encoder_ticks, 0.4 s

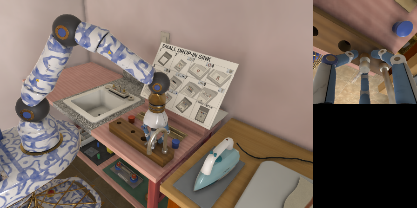R joints 46 25 -12 98 6 59 30, 327 -379 787, -1 1 -100, 0 -100 -1, 33, tips 0 -25 147, 21 12 147, -21 12 147. Torso joints 329. Base. Camera -183 -779 1340, 68 53 -51, 65 -76 6
2568,2331,1914,3160,2114,2714,2395,33,0,-25,147,21,12,147,-21,12,147,329,0,0,2048

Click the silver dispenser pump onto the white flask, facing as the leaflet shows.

2568,2331,1914,3160,2114,2714,2395,19,0,-15,147,16,8,147,-14,8,147,329,0,0,2048
